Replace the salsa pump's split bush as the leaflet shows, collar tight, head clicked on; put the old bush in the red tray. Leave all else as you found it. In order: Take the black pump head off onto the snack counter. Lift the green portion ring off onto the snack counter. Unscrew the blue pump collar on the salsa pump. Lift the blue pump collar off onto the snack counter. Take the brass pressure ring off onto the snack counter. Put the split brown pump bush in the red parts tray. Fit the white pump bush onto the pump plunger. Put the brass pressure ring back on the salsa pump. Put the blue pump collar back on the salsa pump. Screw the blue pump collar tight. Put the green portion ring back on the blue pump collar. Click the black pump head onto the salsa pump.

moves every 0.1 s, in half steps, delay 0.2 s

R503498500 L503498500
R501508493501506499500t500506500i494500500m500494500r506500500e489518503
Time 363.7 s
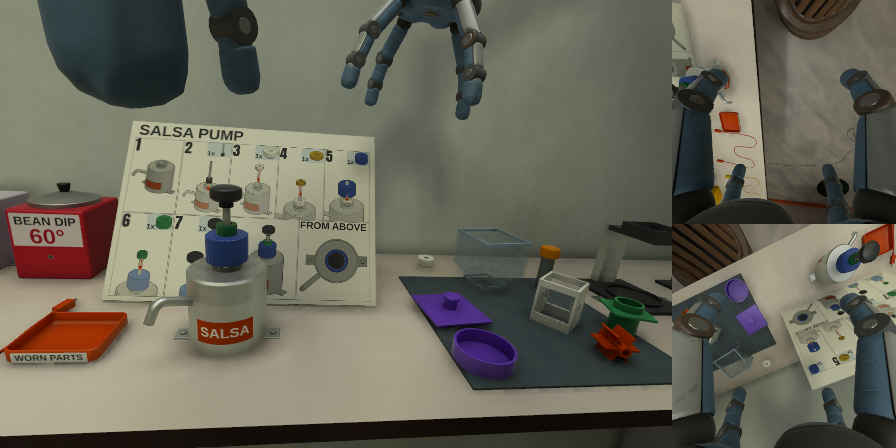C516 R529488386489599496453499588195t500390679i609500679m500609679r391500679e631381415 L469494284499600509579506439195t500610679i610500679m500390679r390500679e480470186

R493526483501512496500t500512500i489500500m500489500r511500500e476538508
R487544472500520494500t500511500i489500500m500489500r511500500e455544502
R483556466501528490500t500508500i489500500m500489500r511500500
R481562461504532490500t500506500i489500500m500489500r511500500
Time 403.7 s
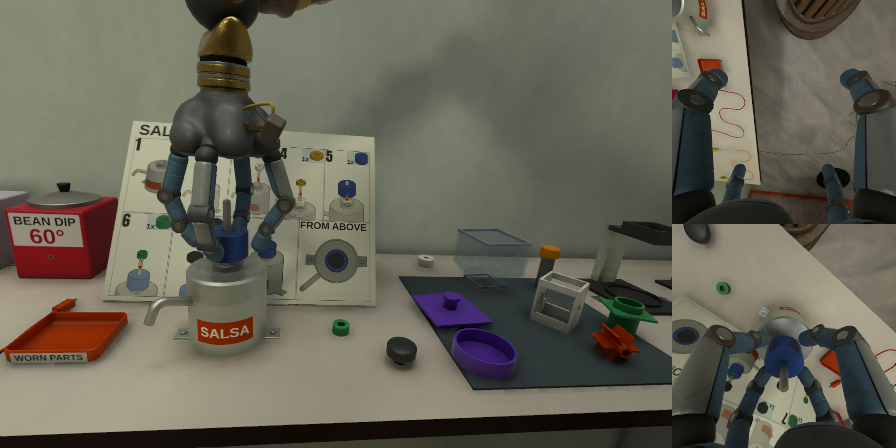C516 R467538359500600500401500515063t500459679i542500679m500542679r459500679e554427401 L415494270499600509579506439195t500610679i610500679m500390679r390500679e425470172

R501498499500594500500e499510499
R503498497500594500500e499510499
R501498499500594500500e511538502
R501500499499594501500
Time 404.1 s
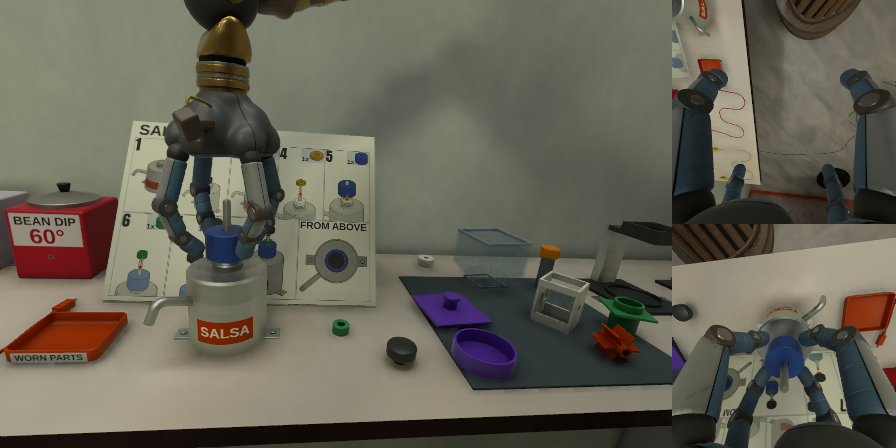C516 R467538358500600500436500577063t500459679i542500679m500542679r459500679e554429401 L415495270499600509579506439195t500610679i610500679m500390679r390500679e426470171

R503500500501596501500
R503498500501594501500t500503500i499500500m500498500r503500500
R501498499500594500500t500506500i495500500m500495500r506500500e500520497
R501498499500594500500t500506499m500495500r506500499
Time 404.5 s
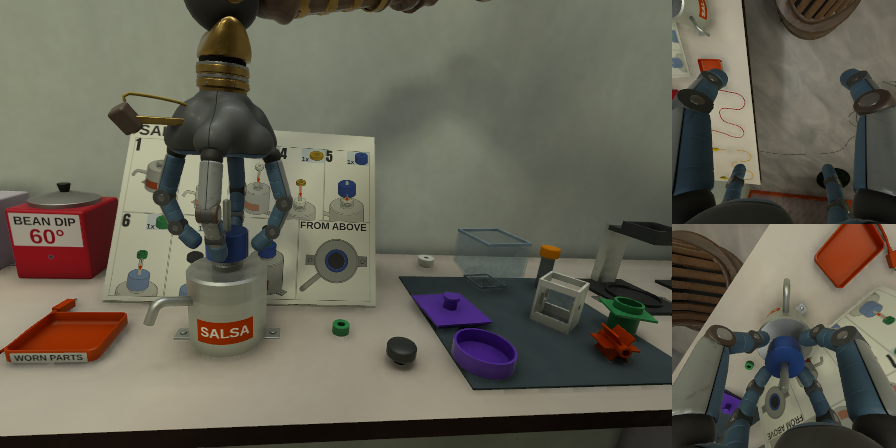C516 R467538359500600500503500600063t500459679i542500679m500542679r459500679e557436402 L415494270499600509579506439195t500610679i610500679m500390679r390500679e426470171

R501498499500572500500t500506499i495500500m500495500r506500499e501514499
R503500500500534500500t500506500i495500500m500495500r506500500
Ri495500500m499500500r501499500
R503498500501500501500t500501499i499500499m499498499r502499499
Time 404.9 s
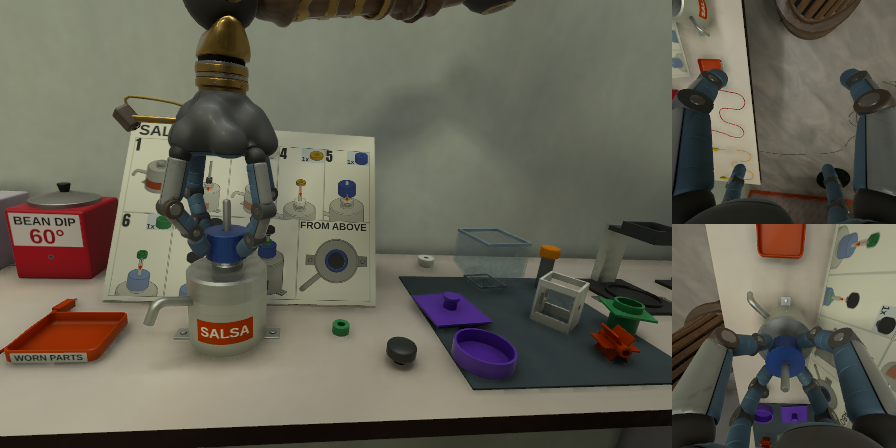C516 R467538358500600499563500577052t500465679i537500679m501538679r464501679e558440402 L415495270499600509579506439195t500610679i610500679m500390679r390500679e426470171

Rt500512494i483500492m499481492r519500491
R503500500t500523487i467500482m500464481r535500481
R503498500500478500500t500531482i457500473m500456472r544500472
R503498497500440500500e491488498
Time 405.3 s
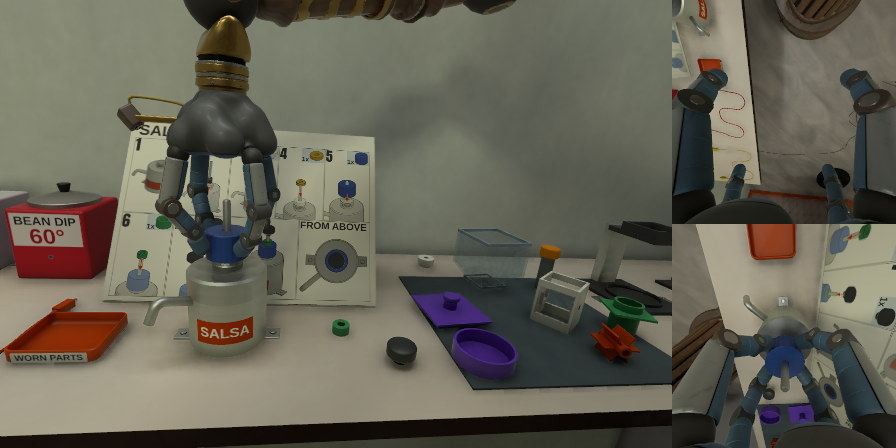C516 R467538358500600500566500575051t500466679i536500679m500537679r465500679e558440402 L415494270499600509579506439195t500610679i610500679m500390679r390500679e425470171

R503496497500414500500i459500474m500458473
R504496498500406500500e493484499
R504496498500406500500i459499474
R504496498500406500500e493484499
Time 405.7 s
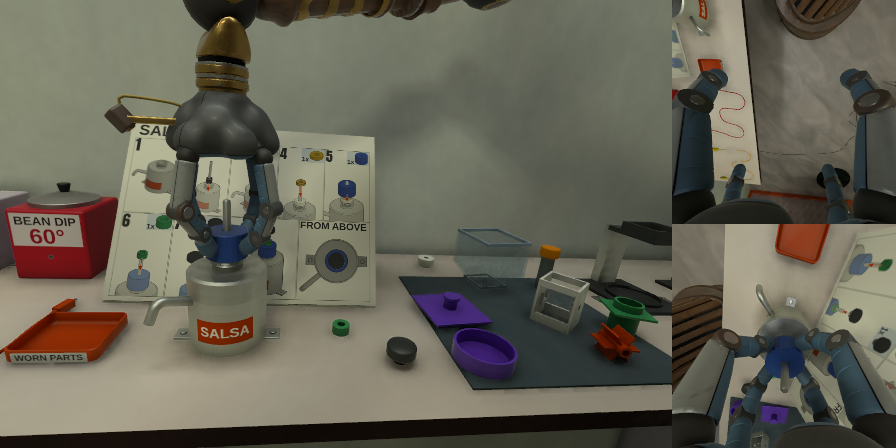C516 R467538358500600500533500594046t500468678i534500678m500535678r467500678e557438402 L415494270499600509579506439195t500610679i610500679m500390679r390500679e426470171

R504496498499406501500
R503496500500406500500e491484498
R503496500500406500500
R503496500500406500500e491484498
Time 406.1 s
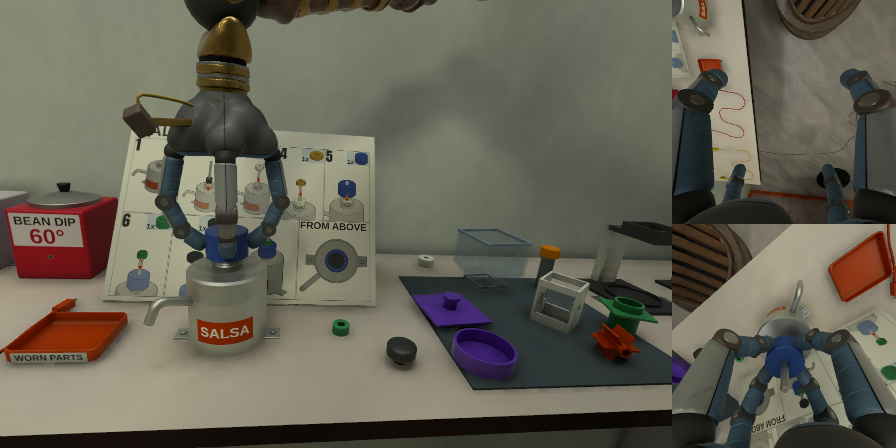C516 R467538358500600500462500593046t500468678i534500678m500535678r467500678e557435402 L415495270499600509579506439195t500610679i610500679m500390679r390500679e426470171

R503496500499406501500
R503496500500406500500e496490499
R503496500500406500500
R503496500500406500500e494492497
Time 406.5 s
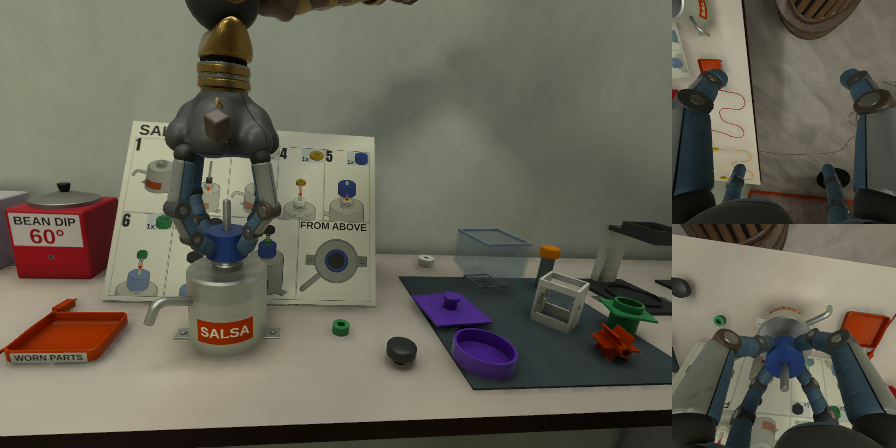C516 R467538359500600500411500545046t500468678i534500678m500535678r467500678e556432402 L415495270499600509579506439195t500610679i610500679m500390679r390500679e426470171

R503496500500408500500e494490497
R501496499500406500500e494490497
R501496499500406500500e494492497
R501496499500406500500e496490499
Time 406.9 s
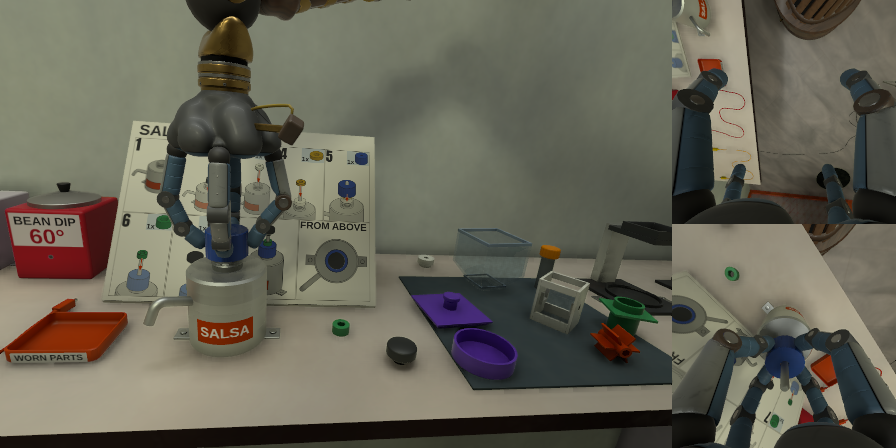C516 R467538359500600500401500484046t500468678i534500678m500535678r467500678e555430401 L415494270499600509579506439195t500610679i610500679m500390679r390500679e426470171

R501496499500406500500
R501496499500406500500e494492497
R503496500500406500500
R504496498500406500500e494492497
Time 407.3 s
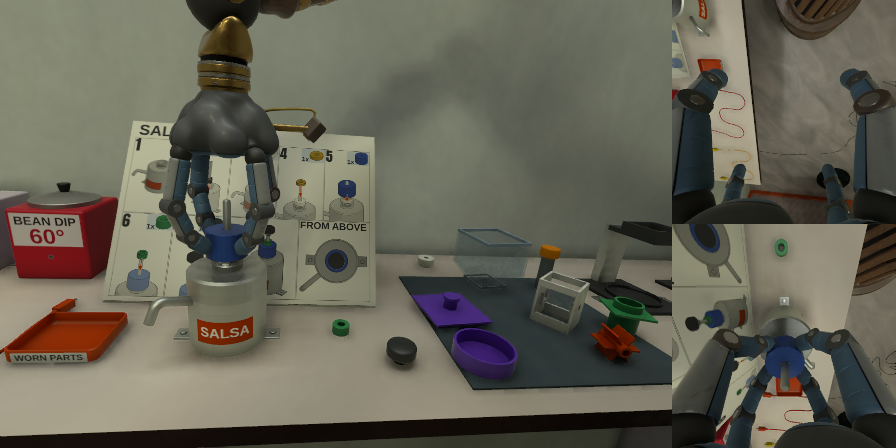C516 R467538359500600500444500417046t500468678i534500678m500534678r467500678e554428401 L415495270499600509579506439195t500610679i610500679m500390679r390500679e425471171

R503496497500406500500
R503496497500406500500e493498496
R503496497500406500500e493494496
R504496498500406500500
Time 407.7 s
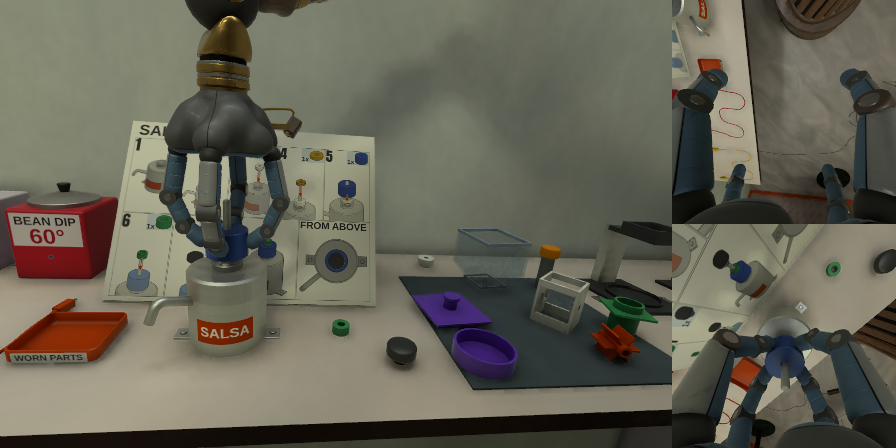C516 R467538359500600500512500401046t500468678i534500678m500534678r467500678e554426401 L415495270499600509579506439195t500610679i610500679m500390679r390500679e425471171

R504496498500406500500e494494497
R504496498500406500500
R504496498500406500500t500530482i459498475m501458474r542502472e493496496
R504496498500406500500
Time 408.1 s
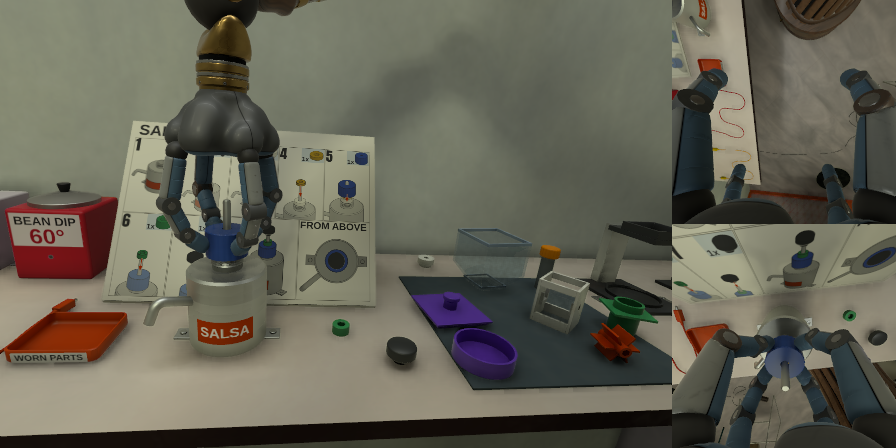C516 R467538359500600500575500433046t500468678i534500678m500534678r467500678e553425401 L415495270499600509579506439195t500610679i610500679m500390679r390500679e426470171

R504496498500408500500t500527484i463499478m500461477r539501476e494494497
R503496500500438500500t500513494i482500492m500481492r519500492
R503496500t500499500i500501500m499500500r500499500
Rt500499500i501500500m500501500r499500500
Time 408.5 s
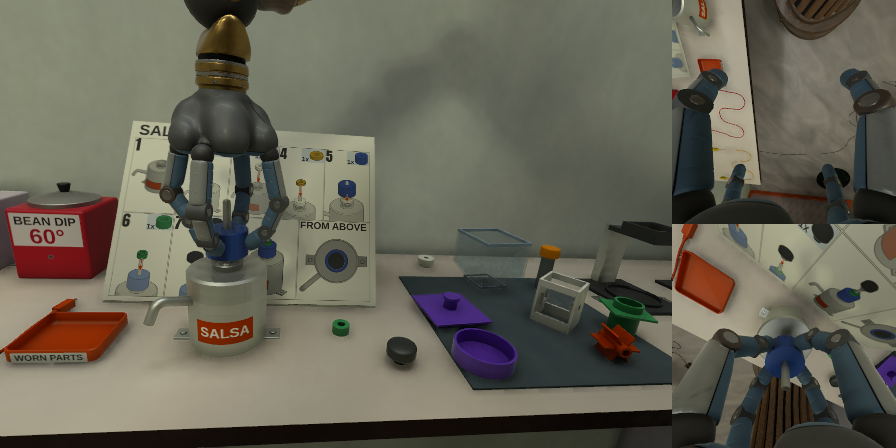C516 R467538359500600500600500499046t500468678i534500678m501534678r467501678e552424400 L415495270499600509579506439195t500610679i610500679m500390679r390500679e426470171

Rt500499500i501500500m500501500r499500500
R503498500500508500500t500499499i501500499m500501499r499500499
R503498500500520500500t500497499i503500499m500503499r497500499
R503498500500546500500t500493500i506500500m499506500r494500500
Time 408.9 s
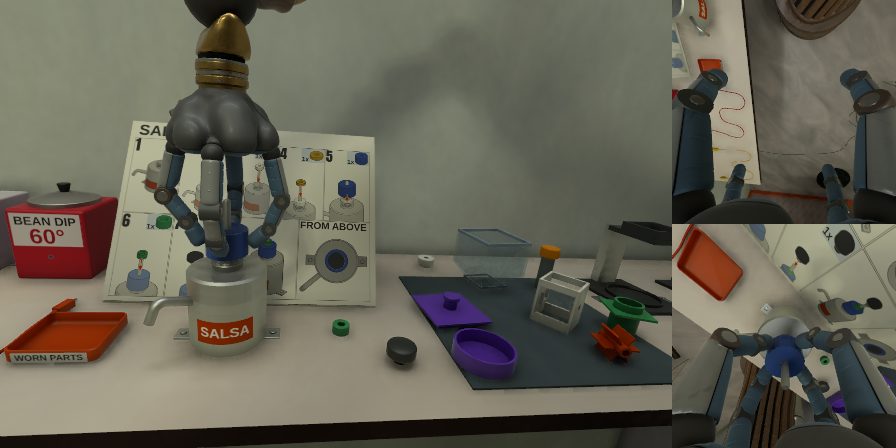C516 R467538359500600500600500509051t500465679i536500679m501537679r465500679e552423400 L415494270499600509579506439195t500610679i610500679m500390679r390500679e425470171

R503498500500576500500t500494501e500504500
R504500501500592500500i502500501m499502501
R503498500500594500500e500508500
R503498500500594500500
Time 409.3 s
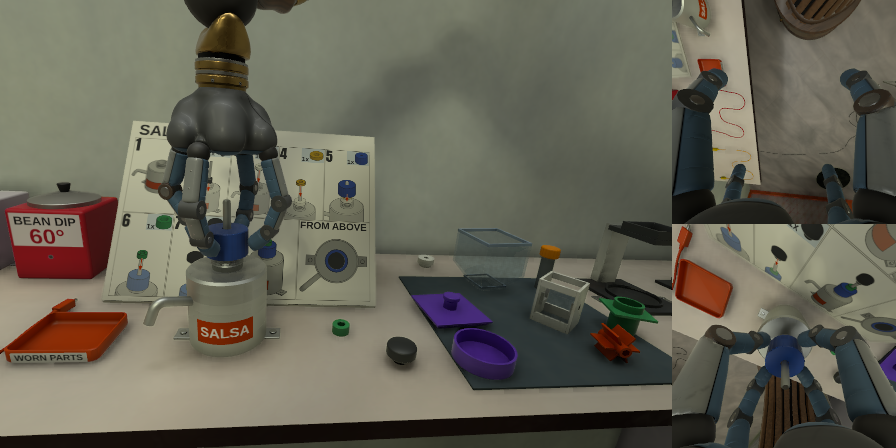C516 R467537359500600499599500483060t500460678i540500678m500541678r461500678e553424401 L415495270499600509579506439195t500610679i610500679m500390679r390500679e425470172

R503498500501594501500e500506500
R504500498500596500500e499504499
R504498498500596500500
R503498500500594500500e494506497
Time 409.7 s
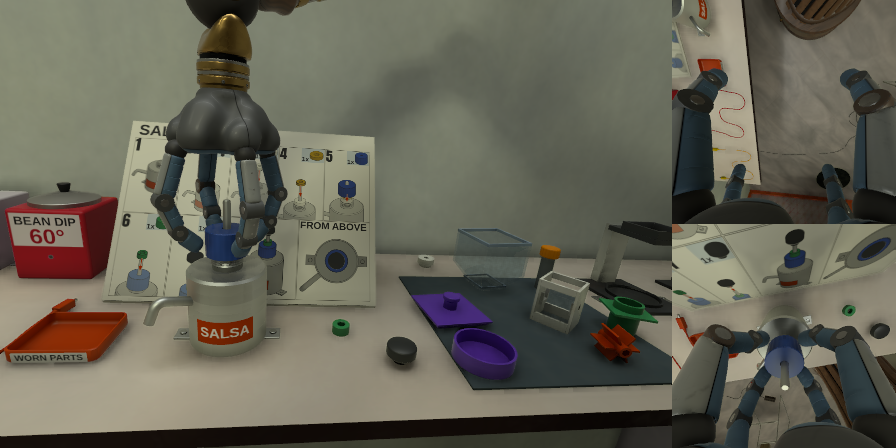C516 R467538359500600499563500422063t500458679i541500679m500542679r459500679e554426401 L415495270499600509579506439195t500610679i610500679m500390679r390500679e425470172

R504500498500594500500
R503498500500594500500e499510499
R503496500500594500500i501500500e499506499
R504498498500594500500
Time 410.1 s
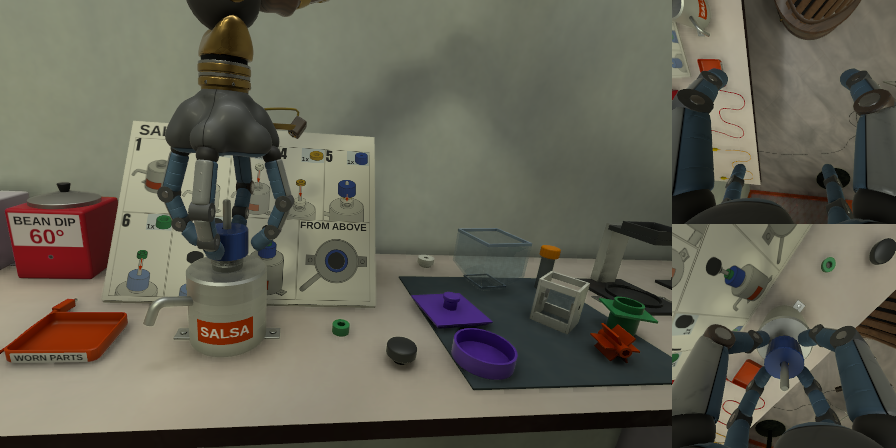C516 R467538359500600500495500400063t500458679i541500679m500542679r459500679e554427401 L415495270499600509579506439195t500610679i610500679m500390679r390500679e425471172

R506500497500594500500e500512500
R504498498500594500500
R501498499500594500500e499508499
R501498499500594500500
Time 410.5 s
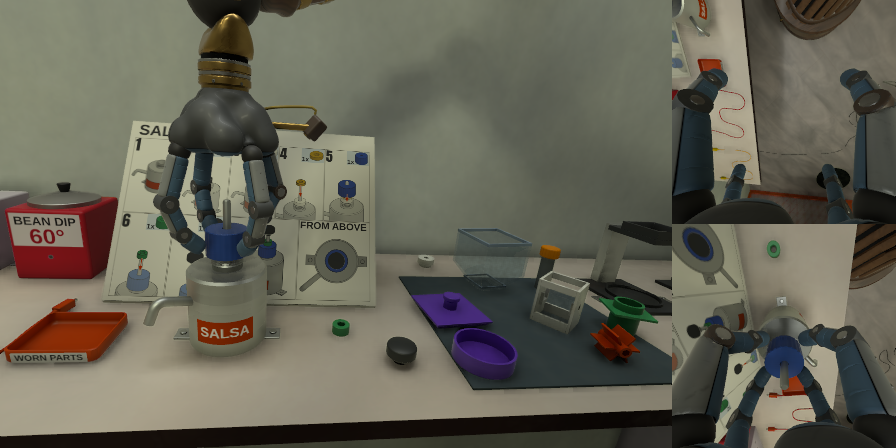C516 R467537359500600500430500429063t500458679i542500679m500542679r459500679e555428401 L415495270499600509579506439195t500610679i610500679m500390679r390500679e425471172

R503498497500594500500e506536500
R504500498500596500500
R503500500500596500500
R501498499500594500500
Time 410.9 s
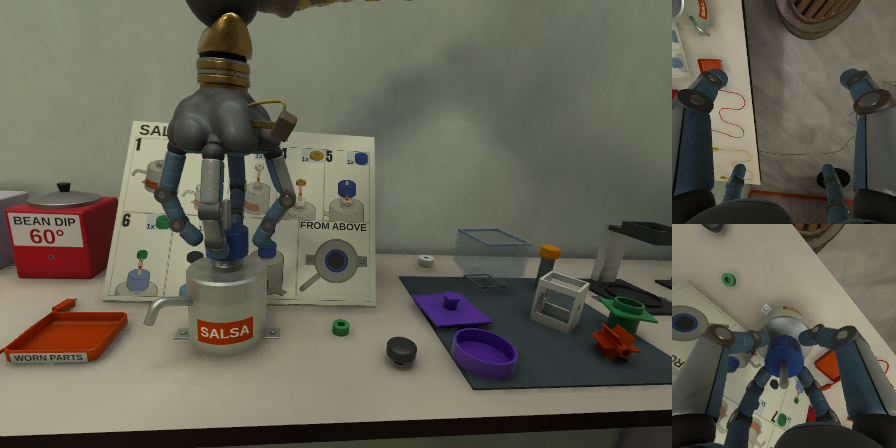C516 R467537359500600500400500502063t500458679i542500679m500542679r459500679e556432402 L415495270499600509579506439195t500610679i610500679m500390679r390500679e426470171

R503498497500594500500
R503500497500594500500e506518500
R503500500501594501500
R501498499501594501500e500516497
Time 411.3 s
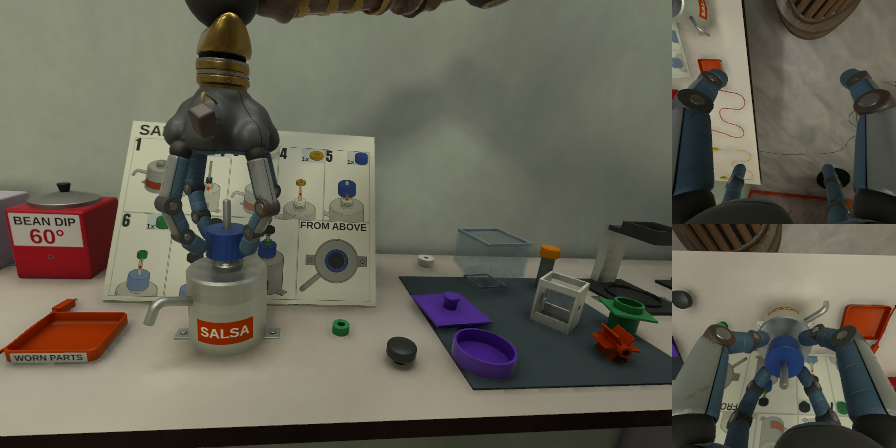C516 R467537359500600500421500561063t500458679i542500679m500542679r459500679e558439402 L415494270499600509579506439195t500610679i610500679m500390679r390500679e426470171

R501498499500594500500
R503498500500594500500e503520497
R503500500500594500500t500503500i497500500m500496500r503500500
R501498499501594501500t500505500i495500500m500494500r505500500e503520497
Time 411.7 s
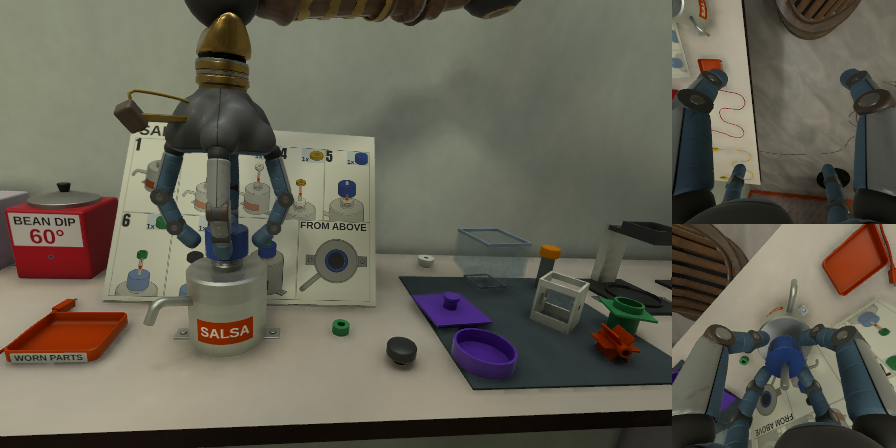C516 R467537358500600500490500599063t500458679i542500679m500542679r459500679e559442402 L415494270499600509579506439195t500610679i610500679m500390679r390500679e426470171

R501498499501592501500t500505500
R503498500500562500500t500505500i495500500m500494500r505500500e500514497
R503500500500524500500t500505500i495500500m500499499r505500500
Rt500505500i495500500r505500500
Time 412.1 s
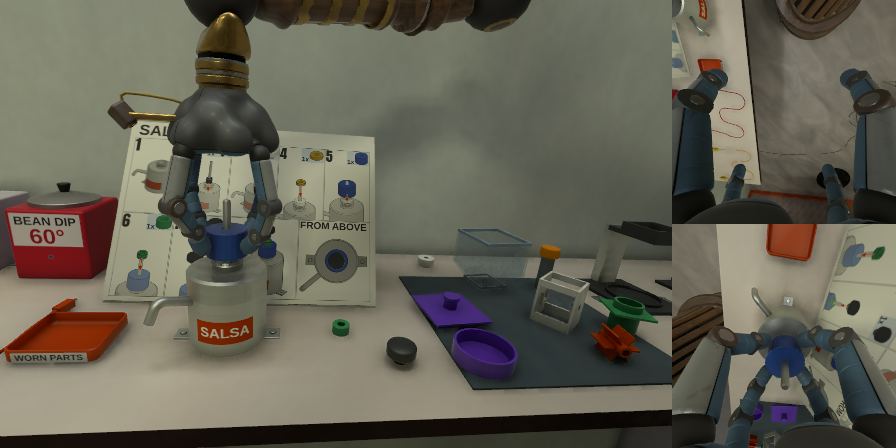C516 R467537358500600500551500586056t500462679i539500679m500538679r462500679e560447401 L415495270499600509579506439195t500610679i610500679m500390679r390500679e426470171

Rt500503499i495501499m499494498r504500499
R503498500500496500500t500514493i478500489m499475489r521499490
R503498500500466500500t500525486i463500478m499460478r536499478
R504498498500428500500t500530482i457500472m500455472r543500472e492480500
